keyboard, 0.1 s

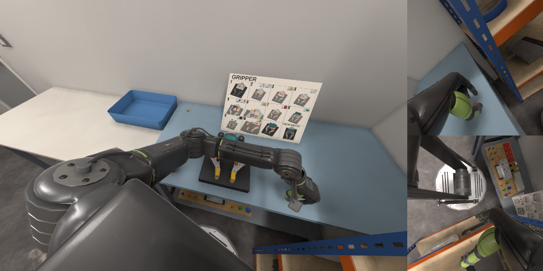R 200 670 -231, 17 76 -63, -23 65 72, 96, tips 15 -12 123, 21 106 124, 4 106 125, -13 107 122, -28 104 102. L 332 533 146, 1 100 0, -96 1 28, 11, tips 15 -28 124, 15 -65 125, 7 -43 74, -10 -40 66, -21 -39 59. Base. Head 33 49. Camera 1425, 0 76 66, 100 0 0

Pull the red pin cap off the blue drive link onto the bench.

L> z2 thumb 0 1 1 index 0 -4 1 middle -1 0 1
